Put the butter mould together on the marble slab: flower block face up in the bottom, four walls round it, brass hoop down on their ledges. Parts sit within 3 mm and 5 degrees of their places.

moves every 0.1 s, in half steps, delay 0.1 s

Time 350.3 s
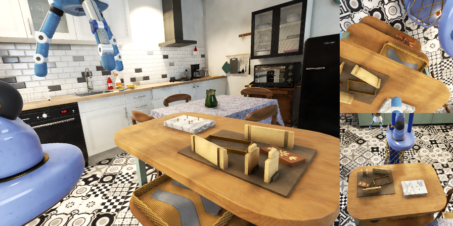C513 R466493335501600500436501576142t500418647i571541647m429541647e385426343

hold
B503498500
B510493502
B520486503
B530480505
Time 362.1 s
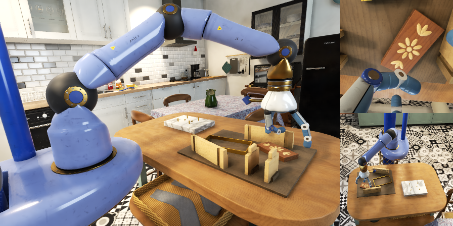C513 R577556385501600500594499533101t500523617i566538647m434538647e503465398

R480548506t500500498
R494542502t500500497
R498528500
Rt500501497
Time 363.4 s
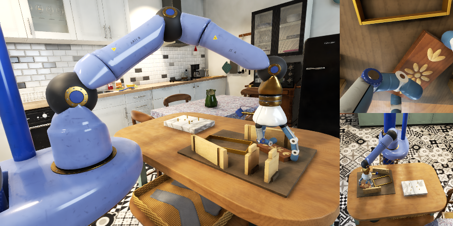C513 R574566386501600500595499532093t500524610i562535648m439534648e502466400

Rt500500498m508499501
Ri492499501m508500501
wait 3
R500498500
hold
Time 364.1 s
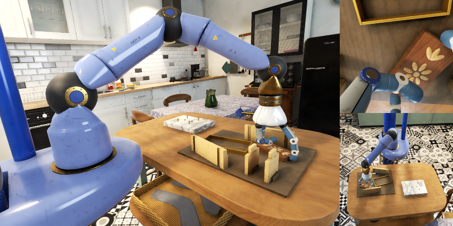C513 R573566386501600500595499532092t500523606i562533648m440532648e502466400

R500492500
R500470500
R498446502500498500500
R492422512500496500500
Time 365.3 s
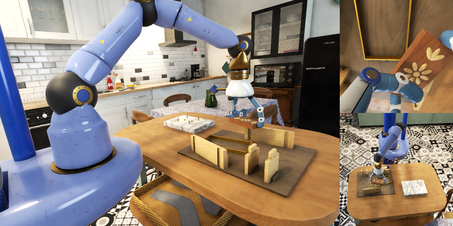C513 R557548410501600500589499545092t500523606i562533648m440533648e482451408

R440506589500490502500
R440506587500488502500
R440506587500488500500
R440506587500488500500
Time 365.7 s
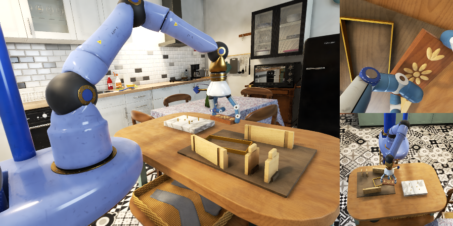C513 R544549429501600500585499552092t500523606i562533648m440533648e472450414

R440506589502488500500e460508527
R442506589502488500500
R440504589500488500500
R440506587500488500500
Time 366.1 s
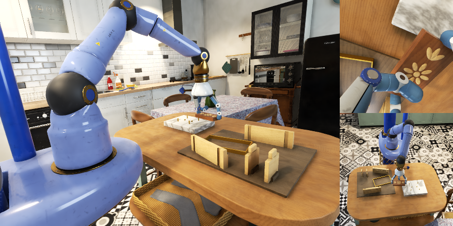C513 R531550449501600500581499559092t500523607i562533648m440533648e464452420

R442506587502488500500
R445508583502490500500
R451510573502492500500
R461516555e482522526
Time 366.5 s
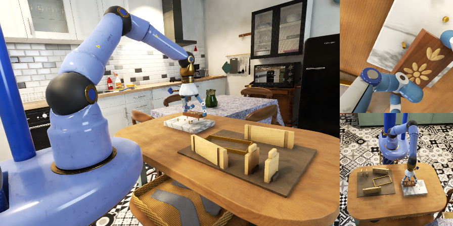C513 R519552467502600500575499566092t500523606i562533648m440533648e457455425

R475520536
R488512520
R496504506
hold
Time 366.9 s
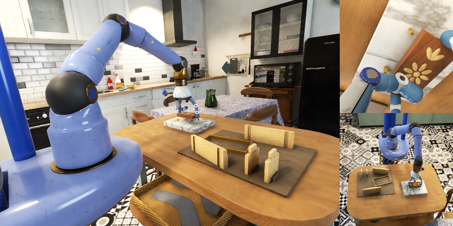C513 R513555476501600501574499567092t500523606i562533648m440533648e454459429

hold
hold
R502502500500498500500
R504504502
R504506502
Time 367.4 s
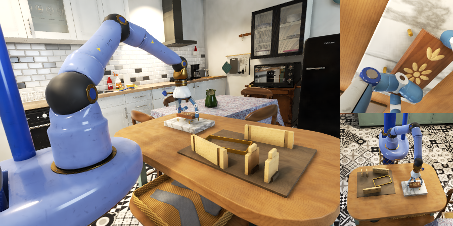C513 R513556476501600501574498568092t500523607i562533648m440533648e455459429

R502510500
R500512498
R500510498
R500510500
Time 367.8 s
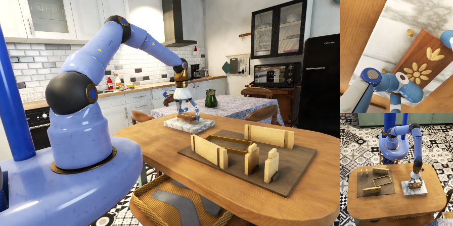C513 R513558477501600501573499568092t500523607i562533648m440533648e455460430

R500510500
R500510500
R500510500
R498512500
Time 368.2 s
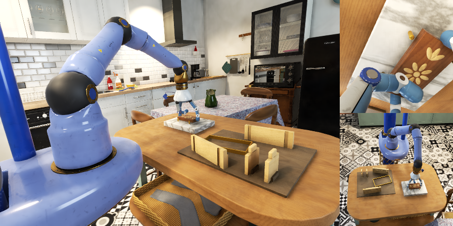C513 R513560477501600501573499568092t500523606i562533648m440533648e456461431

R500510500
hold
R500498500
hold
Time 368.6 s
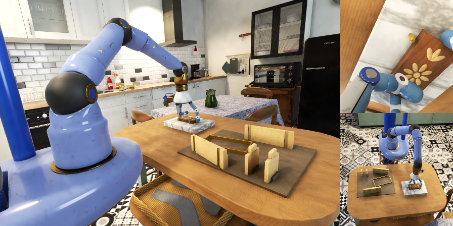C513 R513562477501600501573498568092t500523606i562533647m440533648e456462431

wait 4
Ri501501501m499501501
Ri498499502m501499502
Ri496498503m504498503
Rm504498503
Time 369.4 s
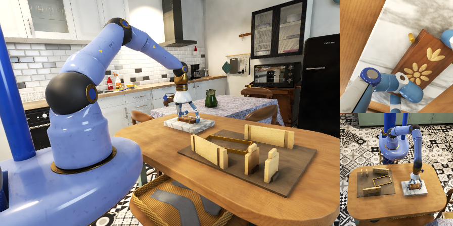C513 R513561477501600501573498568093t500523606i563534648m439533649e456461431

Rt500500501i497499502m503499502
Ri500501501m499502501
Rt500500502i503503500m495505499
Ri507505498m491506497
Rt500500502i509506496m491505497
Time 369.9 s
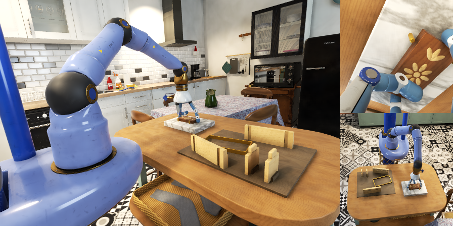C513 R513561477501600501573498568097t500523608i564535650m436536650e456461431

Rt500500502i505504497m495503497
Rt500500501
Rt500500498i499501500
R500498500m500501500
R500486500
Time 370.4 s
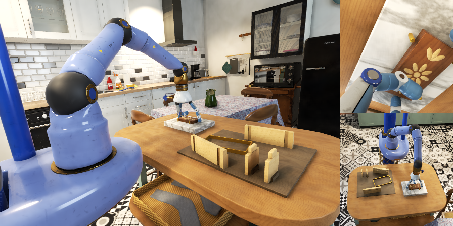C513 R513561477501600501573498568107t500523610i570540647m430539647e456461431

R500474500t500500498
R500466500t500500499
R500468500
R500480500
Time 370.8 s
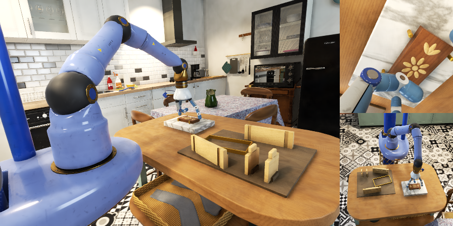C513 R513557477501600501573498568107t500523607i570540647m430540647e455459430

Rt500500501
hold
Rt500500502
R500496496t500488518i498499500m502499500
R502482482t500450539i493496500m507496500
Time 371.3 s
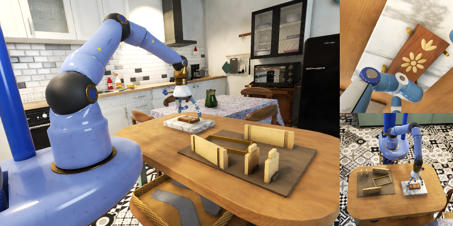C513 R513554477501600501573498568107t500524608i570540647m430540647e455458429

R507468462i490494500m510495500
R511470430500504500500i491495499m509495499
R514480406500508498500i491495499m509495499
R514488394500510498500t500464501i491495500m509495500
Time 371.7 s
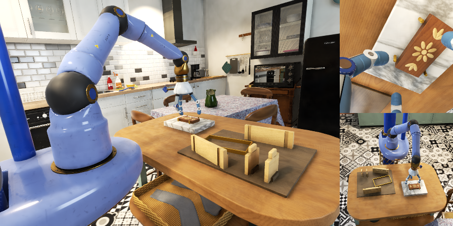C513 R515549468502600501574498567092t500477646i560535647m440535647e454452424

R516492390500510500500t500471500i490494500m510494500e499458454
R516494390500510500500t500484499i489494500m511494500e501464456
R516492392500510500500t500504499i490494500m510494500
R516492392500510498500t500510499i490494500m510494500
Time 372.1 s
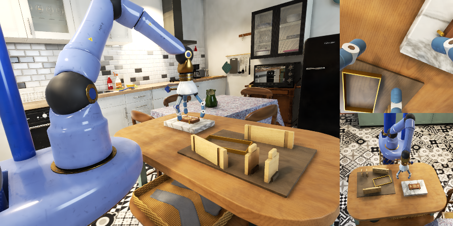C513 R518548445503600503579496562094t500448647i548528647m451528647e454442413

R518494390500510498500t500512500i490494500m510494500
R516494390498508500500t500512500i490494500m510494500
R516492392498510500500t500512500i490494500m510494500
R518492392498510498500t500512500i490494500m511494500
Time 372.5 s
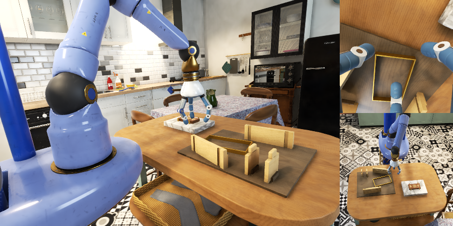C513 R521546422504600503583495556066t500462647i537521647m463521647e456436402

R516494394500510498500t500506500i489494500m511494500e509486462
R516496400500508500500t500505500i495497500m505497500
R514498408498508500500i495497500m505497500
R511508428t500503499i497498499m503498499
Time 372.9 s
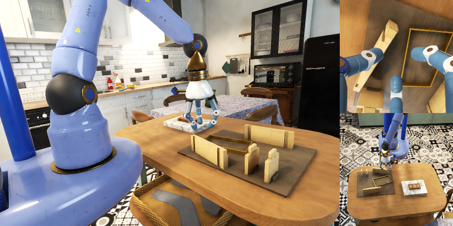C513 R525545400505600504586494550042t500472647i526515647m474515647e458432392

R507514452t500508498i491495497m509495497
R504512476t500502499i498499499m502499499
Rt500498501i500500501m500500501
Rt500496501
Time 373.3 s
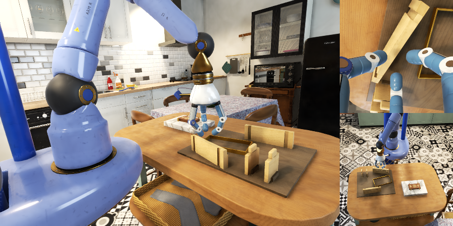C513 R527547388505600503587494548029t500478645i520511645m480511645e461432390

hold
R500502500
R502520502
R506540504502502498500
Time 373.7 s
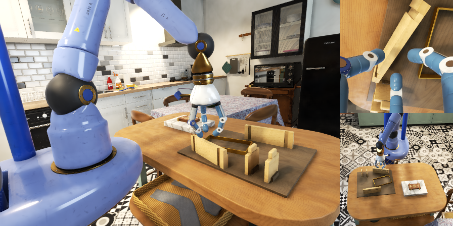C513 R527547388505600502587494548035t500474647i522513647m478513647e462432390

R506542504
R500530500500500498500
R498516500
hold
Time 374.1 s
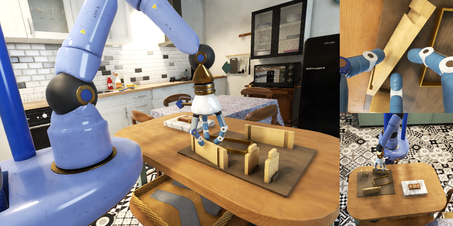C513 R528555389506600503588493548035t500474646i522513647m478513647e467435393

hold
hold
Rt500506501i496498501m504498501
Rt500507501
Rt500507501i496497501m504497501
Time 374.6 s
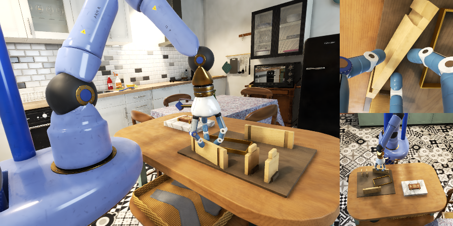C513 R528556389506600503587493548032t500477647i521512647m479512647e467435394

Rt500509498i494497499m506497499
Rt500510498i494497499m506497499
Rt500511497i494497498m505497498
Ri494494498m506494498
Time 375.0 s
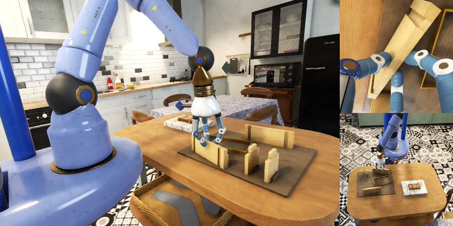C513 R528556389506600503587493548020t500484647i516511648m484511648e467435394

Rt500510497i494492497m506492497
Rt500511497i495490497m505490497
Rt500511496i495488495m505488495
hold
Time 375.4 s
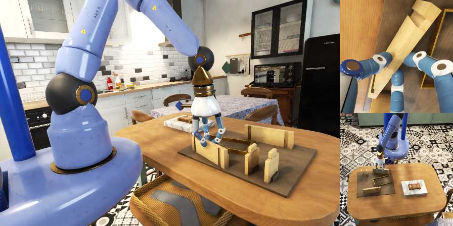C513 R528556389506600503587493548017t500485649i514510648m486510648e467435394

hold
R500480518
R501464540
R499464568500496502500
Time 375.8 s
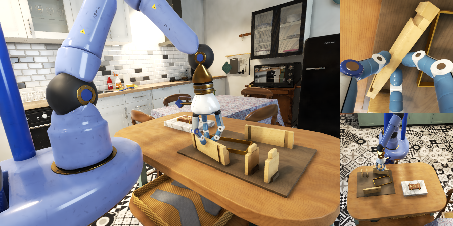C513 R528553391506600503587493548016t500483649i513508647m486508647e466435394

R498474594498494504500
R500482608498492504500e481518550
R500486610498492504500
R500488608498492504500
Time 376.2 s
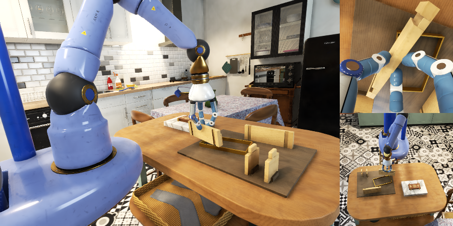C513 R527548412504600502585496552016t500483649i513508646m486508647e460436400

R498486608498492502500
R498486610500492502500
R498486610500492504500
R500486610500490504500
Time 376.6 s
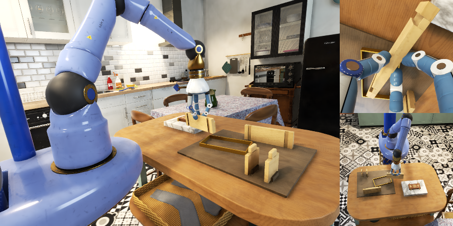C513 R527545435502600500582499557016t500483649i513508646m486508647e459442410

R500486608500490502500
R500488608500492502500
R500488610498492504500e513554548
R500486610498492504500e519560548
